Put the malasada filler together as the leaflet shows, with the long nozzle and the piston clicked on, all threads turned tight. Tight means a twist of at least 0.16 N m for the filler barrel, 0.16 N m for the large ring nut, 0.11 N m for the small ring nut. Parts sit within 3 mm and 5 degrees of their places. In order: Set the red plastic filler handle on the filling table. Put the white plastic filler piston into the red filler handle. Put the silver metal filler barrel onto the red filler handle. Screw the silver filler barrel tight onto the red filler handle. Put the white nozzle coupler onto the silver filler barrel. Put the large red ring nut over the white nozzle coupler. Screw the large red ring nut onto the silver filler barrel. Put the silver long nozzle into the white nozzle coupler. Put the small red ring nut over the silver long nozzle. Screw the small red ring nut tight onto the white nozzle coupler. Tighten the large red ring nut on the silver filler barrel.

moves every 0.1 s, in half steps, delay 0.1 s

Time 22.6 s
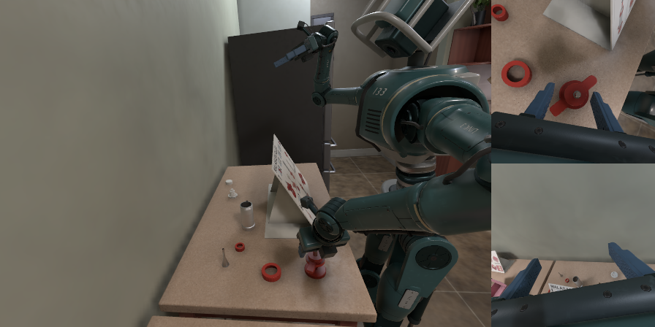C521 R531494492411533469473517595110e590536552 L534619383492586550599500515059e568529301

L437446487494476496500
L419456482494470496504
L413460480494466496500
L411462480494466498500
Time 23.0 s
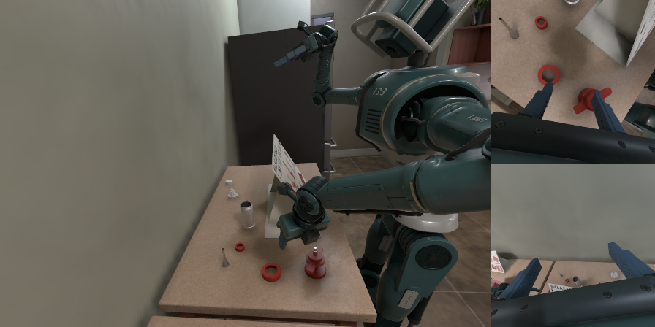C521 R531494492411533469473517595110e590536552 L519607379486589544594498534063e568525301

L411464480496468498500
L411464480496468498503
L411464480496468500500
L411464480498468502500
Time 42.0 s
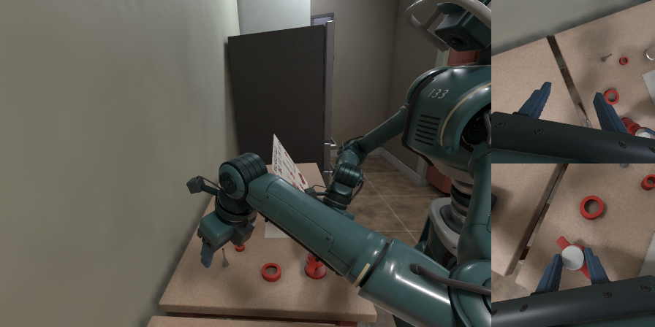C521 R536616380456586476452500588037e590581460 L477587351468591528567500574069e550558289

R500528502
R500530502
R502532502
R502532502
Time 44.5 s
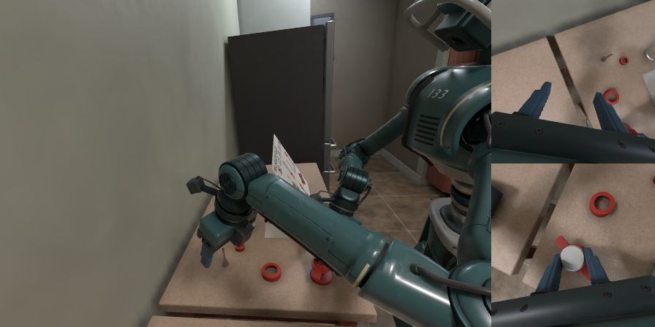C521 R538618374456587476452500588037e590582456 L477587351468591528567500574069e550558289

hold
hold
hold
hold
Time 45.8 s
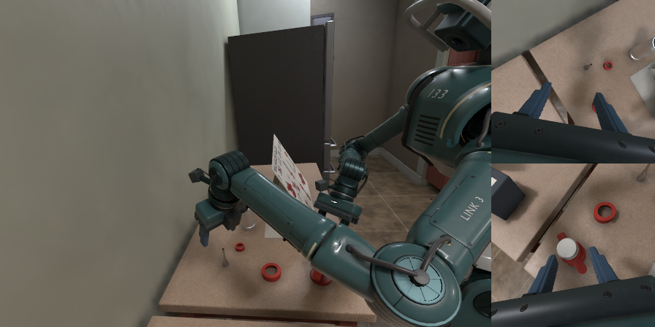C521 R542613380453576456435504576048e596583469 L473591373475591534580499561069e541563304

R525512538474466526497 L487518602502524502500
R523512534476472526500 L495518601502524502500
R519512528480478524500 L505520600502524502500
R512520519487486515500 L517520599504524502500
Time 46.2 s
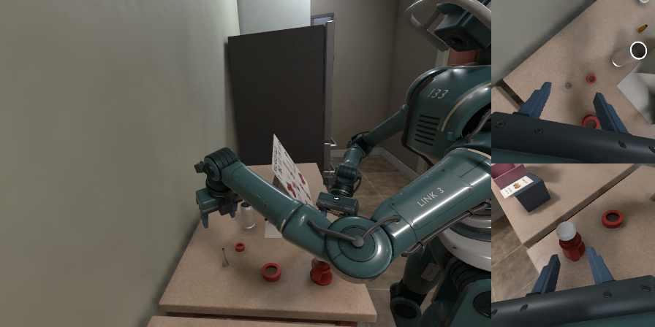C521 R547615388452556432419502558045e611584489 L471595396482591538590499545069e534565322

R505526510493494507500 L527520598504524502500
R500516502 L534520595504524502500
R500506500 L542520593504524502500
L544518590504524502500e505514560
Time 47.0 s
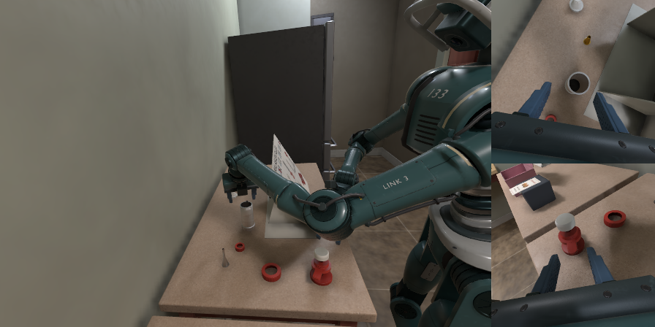C521 R548619390453550427416500554045e614582493 L487604437496588548600499510069e533568350

L512524525502506500500
L505516510
L502506502
hold
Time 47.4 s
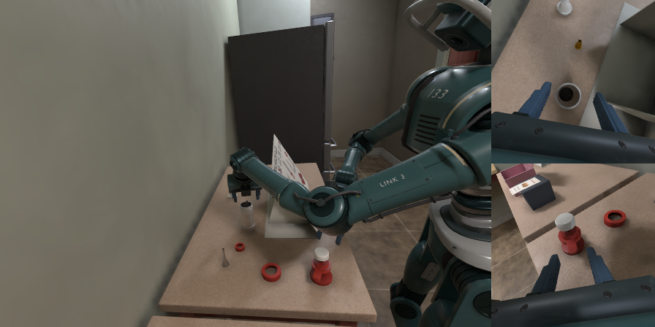C521 R548619390453550427416500554045e614582493 L490608442498587549600500505069e535569355

hold
R493510489500496500497 L496514498
R486520477500494500493 L492530499500500500496
R481526472500494500500 L494540499
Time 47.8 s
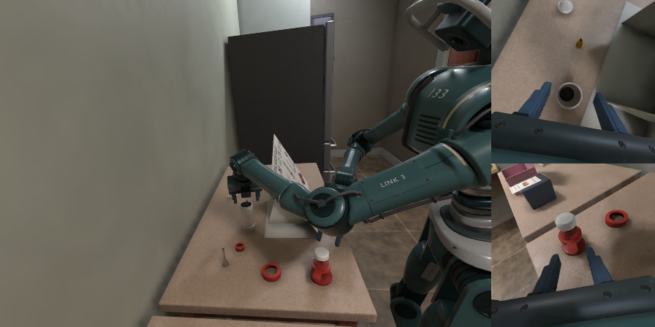C521 R547621388454550427415500553038e613582492 L490610442498587549600500505069e535569354

R481528472500496500500 L498542498500500500495
R486522475500496500500 L500534498
R490516483 L498522500
R495508492 L500510500
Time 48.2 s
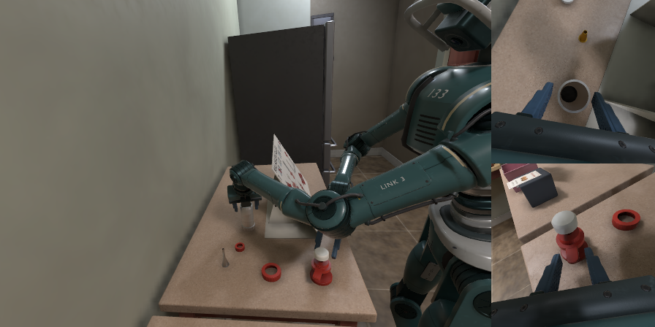C521 R544626382457550425413500550038e607582487 L489618442498587549600500505064e536572355

R500504498
hold
R500498500500500500462 L500500500500500502460
L500500500500500500460
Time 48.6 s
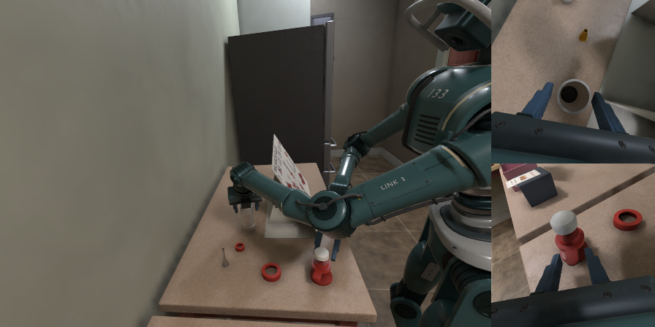C521 R544627382457550425413500550037e606582486 L489619442498587549600500505064e537572356

R500500500 L500500500500500500460
L500498502500500500460
L500500500500500500490
L500500500500500500490
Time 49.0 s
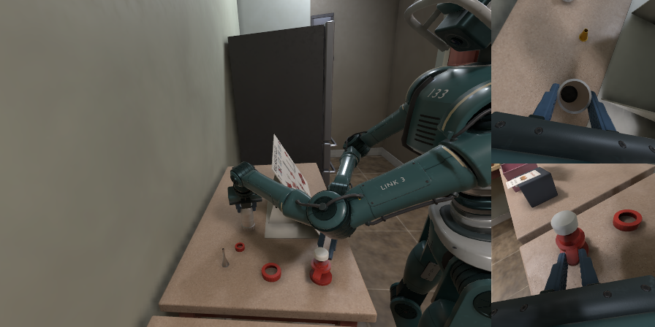C521 R544627382457550425413500550019e606582486 L489619442497587549600500505045e537572355

L500496500500500500490
L498478498
L497454492
L494436472
L488428451500502500500
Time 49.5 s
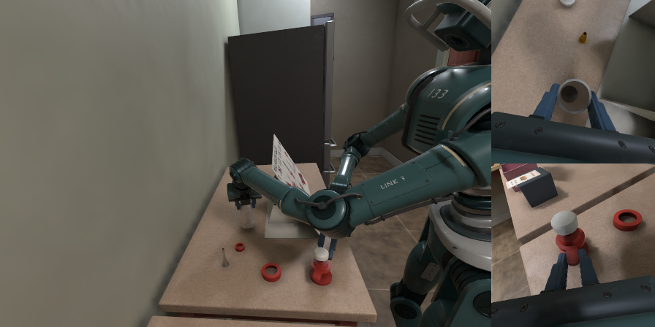C521 R544627382457550425413500550019e606582486 L489614441497587549600500505045e536571354

L488426437500504500500
L492426430500504500500e489488445
L509434423500504500500
L529450417500504500500
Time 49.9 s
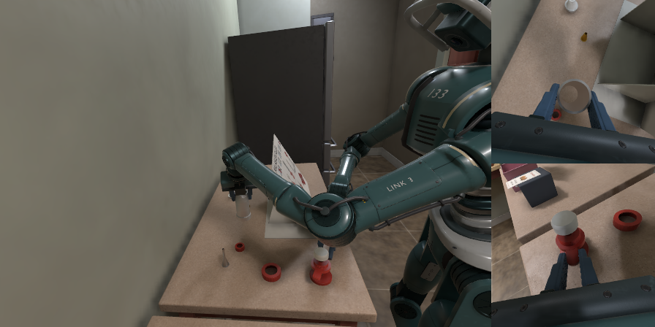C521 R544627382457550425413500550019e606582486 L486597428498587549600501504045e532567343

L549470415500504498500
L565488420500506498500
L574496423
L576500423500504498500
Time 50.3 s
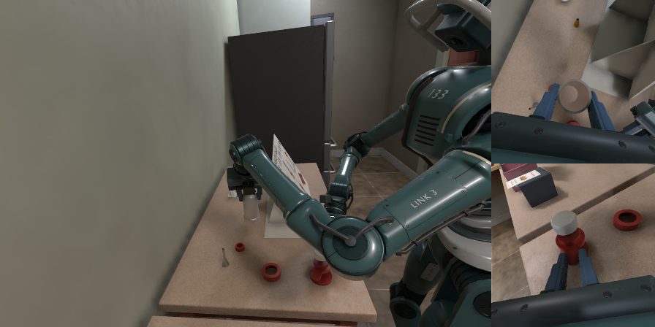C521 R544627382457550425413500550019e606583486 L496590410499587549600501500045e535568323

L576502423500504498500
L576502425500504498500
L576502425500504498500
L576502425500504498500e556474411
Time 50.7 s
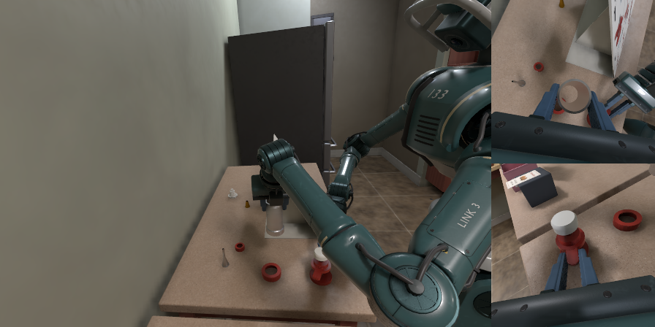C521 R544627382457550425413500550019e606583486 L513590393500587549600501498045e544568302

L576502425500504498500
L574502427500504498500
L561502440500504498500
L546502454
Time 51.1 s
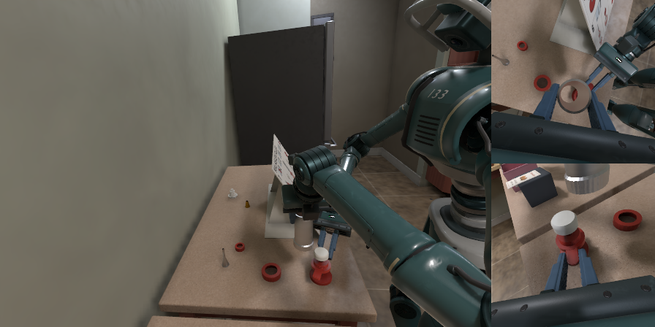C521 R544627382457550425413500550019e606583486 L529590376501587549600501496045e558557281

L537502461500502498500
L530510471500502500500
L519522482
L507518491
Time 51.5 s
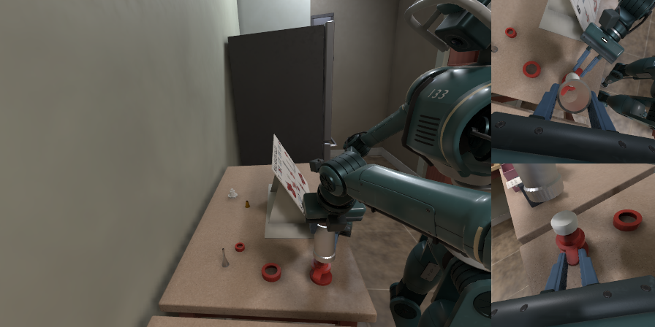C521 R544627382457550425413500550019e606583486 L538591367503587549600500494045e566531272

L502506496
hold
L500500500
hold
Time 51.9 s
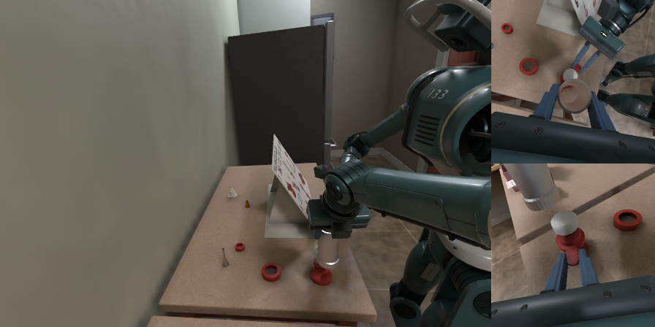C521 R544627382457550425413500550019e606583486 L539593366503587549600500494045e566526272

hold
L499500516500502500500
L499502532
L497504538
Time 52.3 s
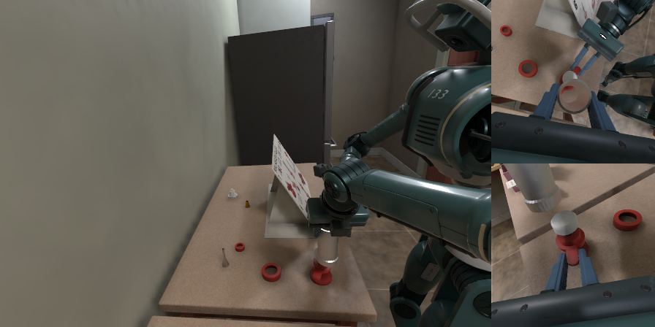C521 R544627382457550425413500550019e606583486 L539593369503587549600500493045e565532272

L498502542500498500500
L499500536
L500502524
L499512512
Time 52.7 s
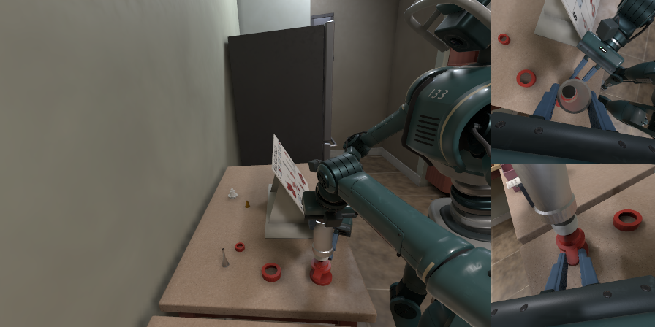C521 R544627382457550425413500550019e606583486 L539594377503587549600500494045e562557279

L500524504
L500536500
L500544500
L500538500
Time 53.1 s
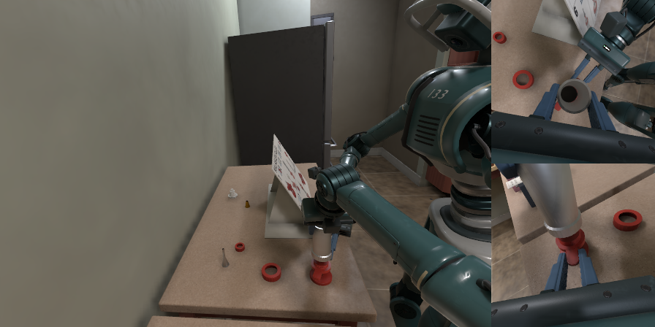C521 R544627382457550425413500550019e606583486 L539600378503587549600500494045e562561280

L500524500
L500512500
hold
hold
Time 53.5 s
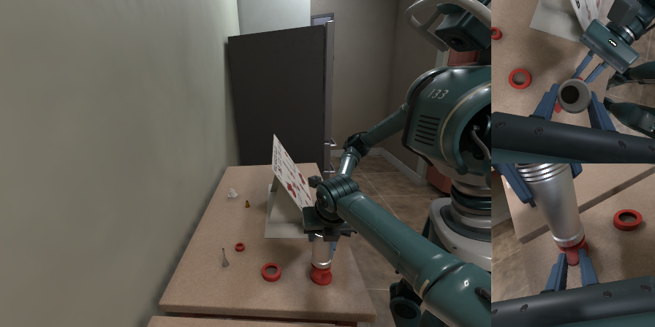C521 R544627382457550425413500550019e606582486 L539605378503587549600500494045e563562280

L500502498500500500513
hold
L500502500
hold
L500500500493482491500
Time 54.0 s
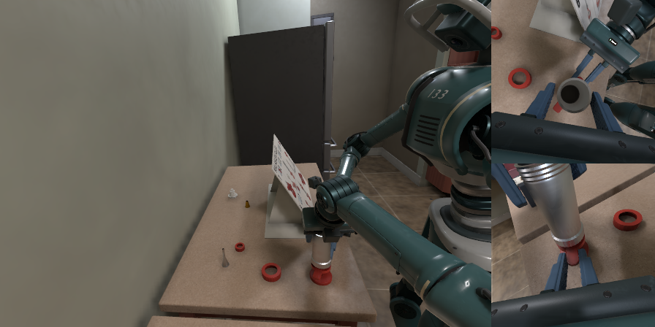C521 R544627382457550425413500550019e606582486 L539605378503587549600500494058e563562280

L500500500484448473500
L500502500479424466500
L500502498477416466500
L500502498477414468500
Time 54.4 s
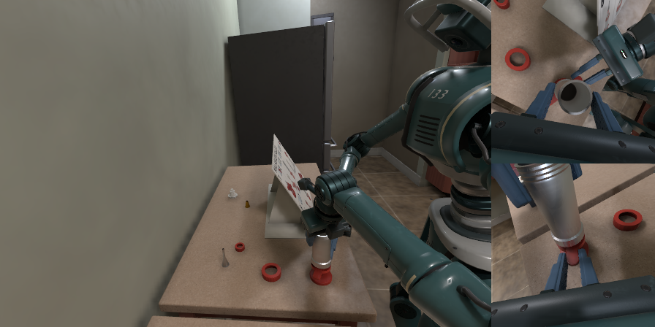C521 R544627382457550425413500550019e606582486 L539605378502591541595485528058e561567284

L500502498475414472500
L498502498476412476500
L498502498478410480500
L500502498478410482500e467496533
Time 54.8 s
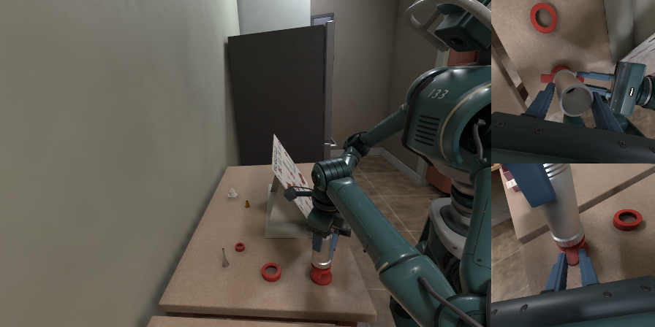C521 R544627382457550425413500550019e606582486 L539606377501597525552478582058e556575294

L502502500477410486500e452462520
L498502498477408492500e452458520
L500502498480406496500e456462524
L500502498484428497460e466468519
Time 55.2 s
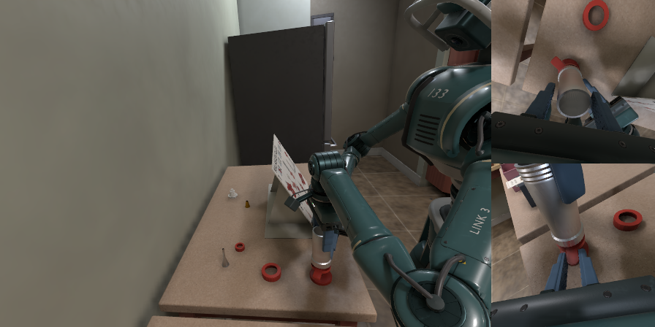C521 R544627382457550425413500550019e606582486 L538606377500600508485492599058e547570300

L500500500492466499460
L500500500500492498460
L500500500502500500460
L500500500500500500490
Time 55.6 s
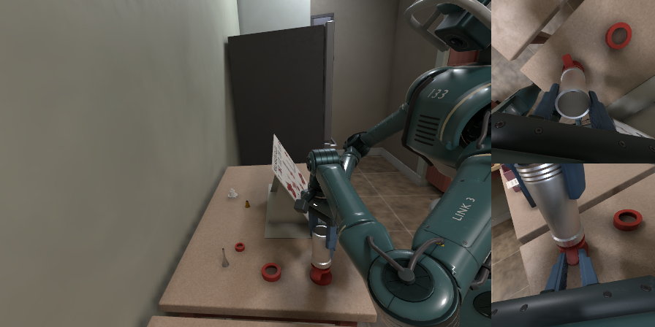C521 R544627382457550425413500550019e606582486 L539606377500600500453500589045e543566303

L500500500500500500490
L500500500500500500490
hold
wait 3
L500502500500546500505
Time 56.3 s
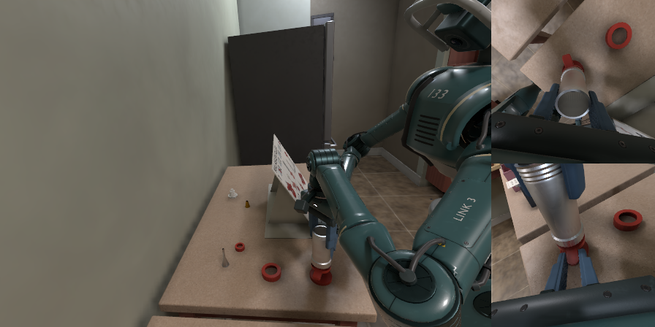C521 R544627382457550425413500550019e606582486 L539606377500600500453500588045e543567303

L500502500500592500500
L500504500500606500500
L500504500500608500500
L500504500500608500500
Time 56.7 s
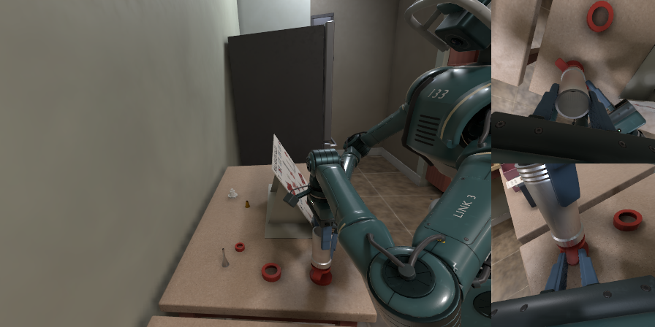C521 R544627382457550425413500550019e606583486 L539606377500600500507500600045e542564302

L500504500500608500500
L500504500500608500500
L500504500500608500500
L500504500500606500500
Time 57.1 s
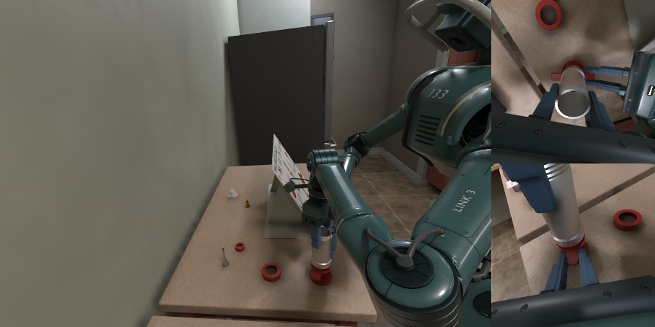C521 R544627382457550425413500550019e606583486 L539607377500600500578500562045e541561302

L500504500500606500500
L500504500500608500500
L500504500500608500500
L500504500500608500500
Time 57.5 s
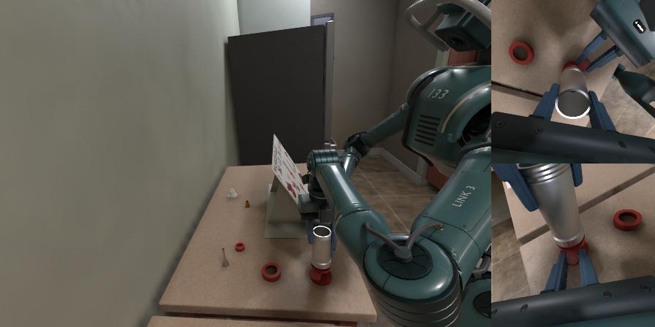C521 R544627382457550425413500550019e606583486 L539607377500600500599500485045e540559302

L500504500500608500500e496482496
L500504500500608500500
L500504500500608500500
L500504500500608500500
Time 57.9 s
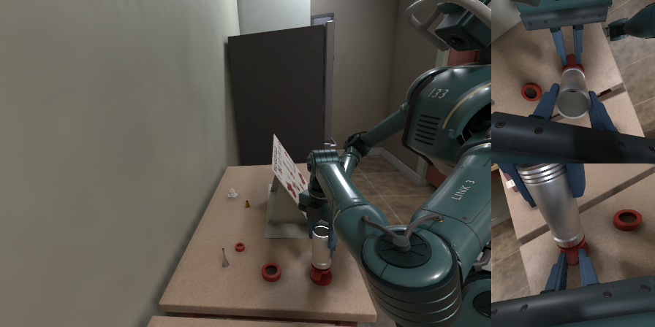C521 R544627382457550425413500550019e606582485 L539607377500600500556500417045e539555301

L500504500500606500500
L500504500500606500500
L500504500500608500500
L500504500500608500500
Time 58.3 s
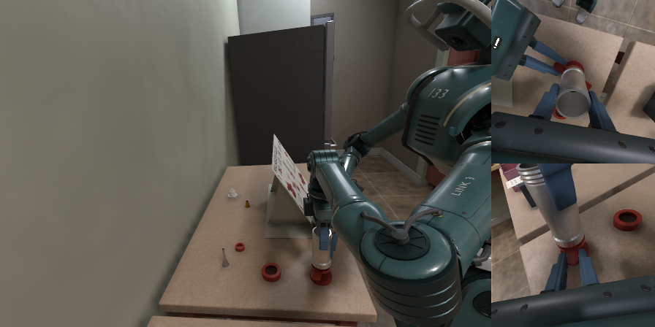C521 R544627382457550425413500550019e606582486 L539607377500600500477500403045e538553301

L500504500500608500500
L500504500500608500500
L500504500500600500500
L500504500500562500500
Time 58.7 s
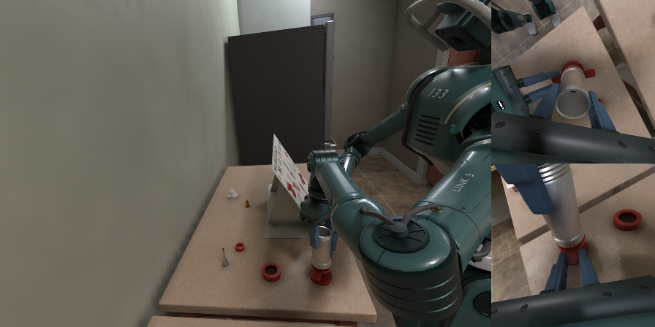C521 R544627382457550425413500550019e606582486 L539607377500600500413500451045e538552301

hold
hold
L500504500500500500500
hold
L500504500500500500510
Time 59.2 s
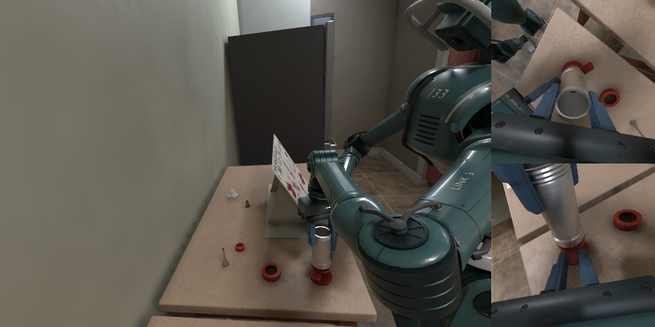C521 R544627382457550425413500550019e606582486 L539607377500600500403500477045e538551301

hold
hold
hold
L500500500500492500500
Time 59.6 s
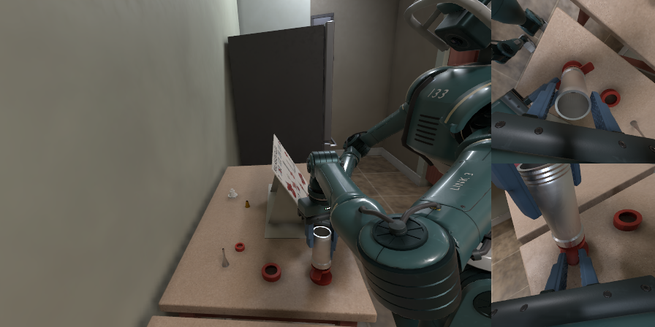C521 R544627382457550425413500550019e606582486 L539608377500600500403500477055e538551301

L500498500500454500500
L500496500500414500500
L500496500502398500500
L500498500500396500500e500502500
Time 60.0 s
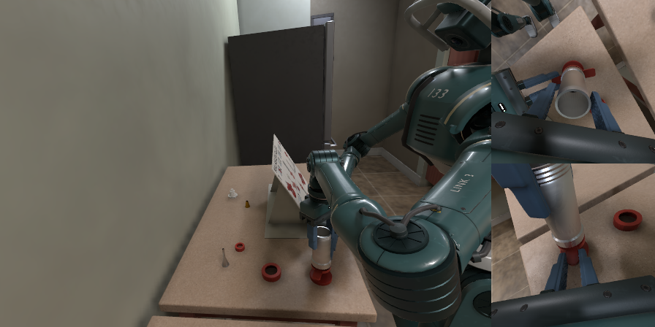C521 R544627382457550425413500550019e606582486 L539607377500600500422500438055e538552301

L500500500500394500500
L500500500500394500500
L500500500500394500500
L498500500500394500500
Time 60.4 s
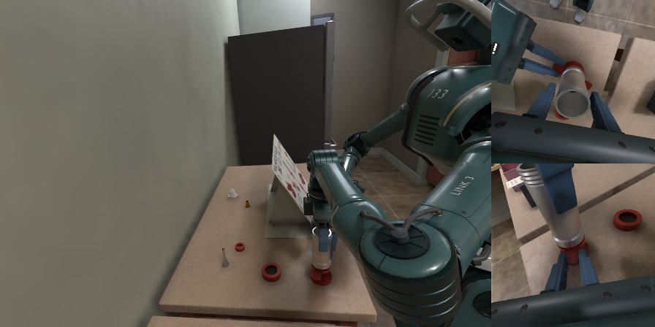C521 R544627382457550425413500550019e606582486 L539607377500600500491500400055e538553301

L500502500500396500500
L500500500500396500500
L500500500502394500500
L500500500502394502500
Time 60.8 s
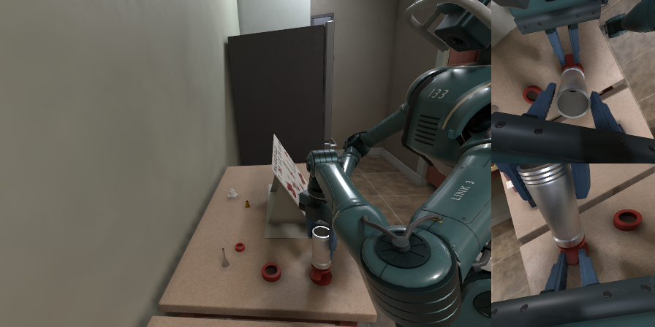C521 R544627382457550425413500550019e606582486 L538607377500600500566500425055e539556301

L500500500500394500500
L500500502500394500500
L500502500500396500500
L500500500500396500500
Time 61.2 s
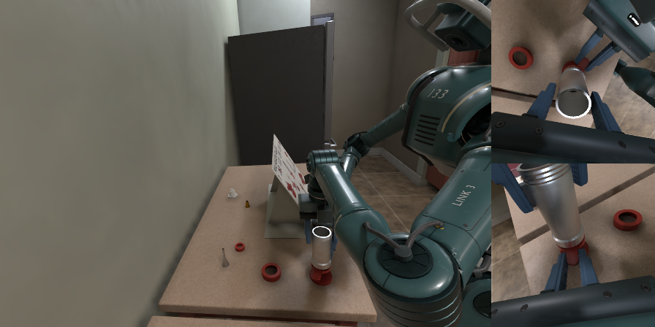C521 R544627382457550425413500550019e606582486 L539607377500600500600500497055e540558301

L500500500500394500500
L500500500500394500500e502506502
L500500500500394500500
L500500500500394500500
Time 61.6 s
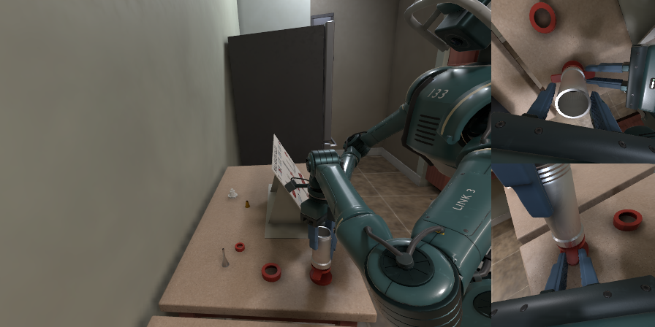C521 R544627382457550425413500550019e606582486 L539607377500600500571500570055e541561302

L500500500500396500500
L500500500500396500500
L500500500500394500500
L500500500500394500500
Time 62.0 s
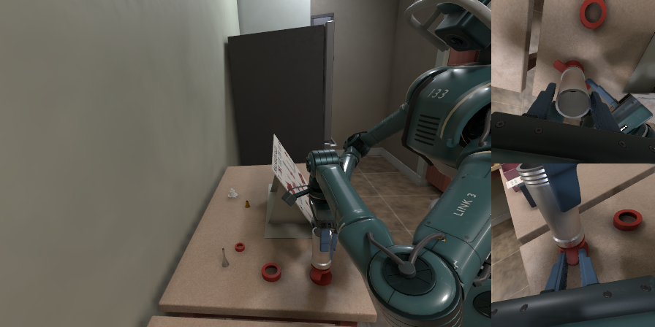C521 R544627382457550425413500550019e606582486 L539607377500600500498500600055e542564302

L500502500500394500500
L500500500500396500500
L500500500500396500500
L500500500500402500495
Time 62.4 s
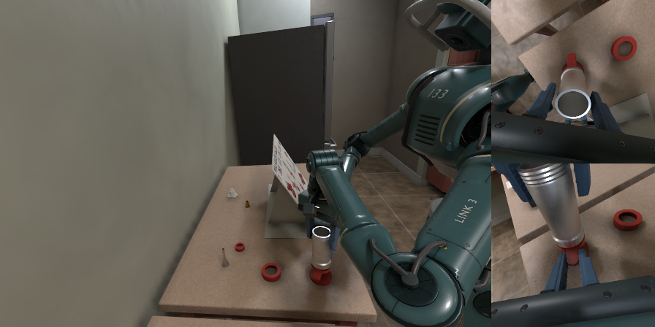C521 R544627382457550425413500550019e606582486 L538607377500600501427500568055e544567303

L500500500498440500500
L500500500500480500500
L500500500500496500495
hold
